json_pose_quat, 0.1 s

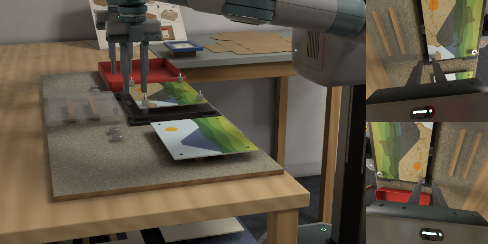R 654 -102 99, 1 0 -100, 100 0 1, 32. L 654 115 99, 1 1 -100, -100 0 -1, 33. Base. Camera 882 1459 452, -24 -92 -31, -97 26 -1
{"right": {"position": [0.654, -0.102, 0.099], "rotation": [0.005, 0.706, 0.708, 0.002], "gripper": 0.032}, "left": {"position": [0.654, 0.115, 0.099], "rotation": [0.006, -0.708, 0.706, -0.002], "gripper": 0.033}, "base": [0.000, 0.000, 0.000]}

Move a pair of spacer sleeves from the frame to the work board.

{"right": {"position": [0.627, -0.096, 0.099], "rotation": [0.000, 0.706, 0.708, -0.001]}, "left": {"position": [0.628, 0.108, 0.098], "rotation": [0.000, -0.708, 0.706, 0.001]}}
